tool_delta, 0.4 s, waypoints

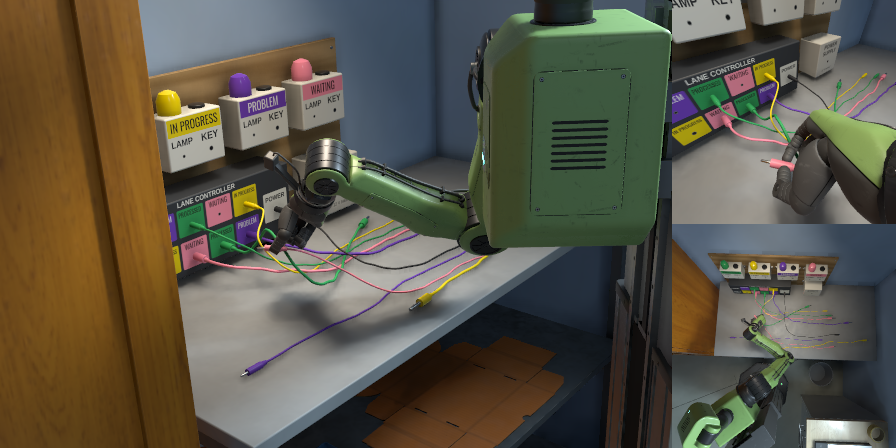R -135 540 1283, -54 84 -7, 15 18 97, 0, tips 18 35 106, 19 56 107, 7 45 63, -10 43 56. Base. Camera 1455, -2 36 93, 100 6 0

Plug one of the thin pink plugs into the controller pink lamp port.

R546560490482516543499t501508496i501493496m500500500r500499501
